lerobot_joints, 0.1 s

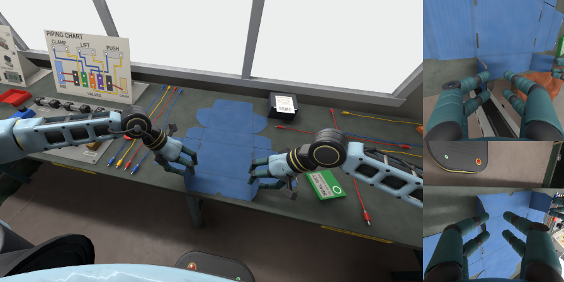R joints 65 57 -80 122 87 -61 -31, 384 -81 91, 0 50 -87, -2 87 50, 22, tips 19 -14 128, 19 24 131, -19 24 131, -19 -15 128. L joints 77 70 -94 124 -84 56 -41, 381 147 89, 1 -49 -87, 2 -87 49, 20, tips 19 24 131, 19 -12 127, -19 -13 127, -19 24 131. Torso joints 666. Base. Head 11 52. Camera 123 15 580, 61 12 -78, 20 -98 0
{"right_j1.pos": 64.9, "right_j2.pos": 56.9, "right_j3.pos": -80.3, "right_j4.pos": 121.6, "right_j5.pos": 87.2, "right_j6.pos": -61.1, "right_j7.pos": -31.2, "right_grip.pos": 20, "right_thumb_x.pos": 18.5, "right_thumb_y.pos": -14.4, "right_thumb_z.pos": 128.3, "right_index_x.pos": 18.6, "right_index_y.pos": 23.8, "right_index_z.pos": 131.1, "right_middle_x.pos": -18.6, "right_middle_y.pos": 23.8, "right_middle_z.pos": 131.1, "right_ring_x.pos": -18.6, "right_ring_y.pos": -14.8, "right_ring_z.pos": 128.3, "left_j1.pos": 77.0, "left_j2.pos": 69.9, "left_j3.pos": -94.0, "left_j4.pos": 123.8, "left_j5.pos": -84.0, "left_j6.pos": 55.7, "left_j7.pos": -40.9, "left_grip.pos": 18, "left_thumb_x.pos": 18.6, "left_thumb_y.pos": 24.0, "left_thumb_z.pos": 131.4, "left_index_x.pos": 18.6, "left_index_y.pos": -12.4, "left_index_z.pos": 126.8, "left_middle_x.pos": -18.6, "left_middle_y.pos": -12.7, "left_middle_z.pos": 126.7, "left_ring_x.pos": -18.6, "left_ring_y.pos": 24.1, "left_ring_z.pos": 131.3, "t1.pos": 665.6, "forward.pos": 0.0, "left.pos": 0.0, "turn_left.pos": 0.0, "pan.pos": 11.3, "tilt.pos": 51.6}

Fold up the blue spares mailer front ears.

{"right_j1.pos": 64.1, "right_j2.pos": 50.9, "right_j3.pos": -81.5, "right_j4.pos": 119.5, "right_j5.pos": 83.3, "right_j6.pos": -60.1, "right_j7.pos": -27.0, "right_grip.pos": 27, "right_thumb_x.pos": 18.5, "right_thumb_y.pos": -22.4, "right_thumb_z.pos": 131.3, "right_index_x.pos": 18.6, "right_index_y.pos": 23.9, "right_index_z.pos": 131.4, "right_middle_x.pos": -18.6, "right_middle_y.pos": 23.8, "right_middle_z.pos": 131.4, "right_ring_x.pos": -18.6, "right_ring_y.pos": -21.8, "right_ring_z.pos": 131.3, "left_j1.pos": 75.7, "left_j2.pos": 64.2, "left_j3.pos": -94.6, "left_j4.pos": 122.9, "left_j5.pos": -87.6, "left_j6.pos": 53.4, "left_j7.pos": -35.4, "left_grip.pos": 26, "left_thumb_x.pos": 18.6, "left_thumb_y.pos": 23.4, "left_thumb_z.pos": 131.4, "left_index_x.pos": 18.6, "left_index_y.pos": -21.4, "left_index_z.pos": 130.8, "left_middle_x.pos": -18.6, "left_middle_y.pos": -19.7, "left_middle_z.pos": 130.7, "left_ring_x.pos": -18.6, "left_ring_y.pos": 24.5, "left_ring_z.pos": 131.3, "t1.pos": 664.1, "forward.pos": 0.0, "left.pos": 0.0, "turn_left.pos": 0.0, "pan.pos": 11.3, "tilt.pos": 51.6}
